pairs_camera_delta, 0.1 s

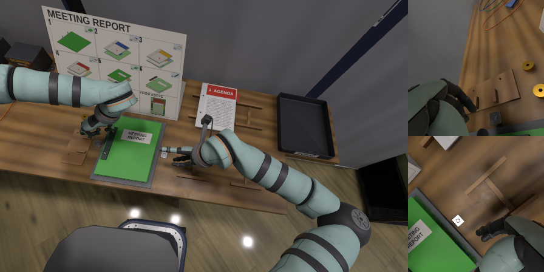R -100 58 582, -97 -1 26, 22 44 87, 81, tips 13 -10 103, 18 89 104, 3 90 105. L -332 -9 641, -12 41 90, 92 -30 26, 16, tips 14 -19 90, 14 -59 92, 5 -37 63. Base. Camera 679, 12 -41 -90

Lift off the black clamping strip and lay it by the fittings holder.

R: position x=+0 y=+0 z=+0 rotation rx=+0.0 ry=+0.1 rz=+0.0 thumb thumb_x=+0 thumb_y=+0 thumb_z=+0 index index_x=+0 index_y=+0 index_z=+0 middle middle_x=+0 middle_y=+0 middle_z=+0 | L: position x=+12 y=+14 z=+0 rotation rx=-2.5 ry=+8.5 rz=+18.5 grip=+1 thumb thumb_x=+0 thumb_y=+0 thumb_z=+0 index index_x=+0 index_y=+0 index_z=+0 middle middle_x=+0 middle_y=+0 middle_z=+0
